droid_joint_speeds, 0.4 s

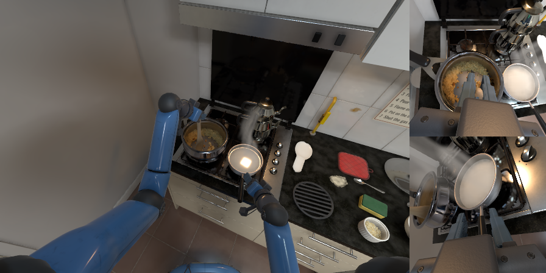R joints -1 -25 125 6 -45 37, 462 -197 201, 82 8 -57, -32 -76 -56, 42. L joints -12 32 96 19 -87 -22, 686 15 367, 54 -44 -72, -64 -77 0, 14. Torso joints 839. Base. Head 0 50. Camera 106 0 911, 64 0 -77, 0 -100 0

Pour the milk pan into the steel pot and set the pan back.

[0.00, -0.01, 0.01, 0.00, 0.00, 0.00, 0.55, -0.30, 0.03, -0.06, -0.19, 0.09, 0.22, 1.00, 0.000, 0.000, 0.000, 0.000, 0.00, 0.00]
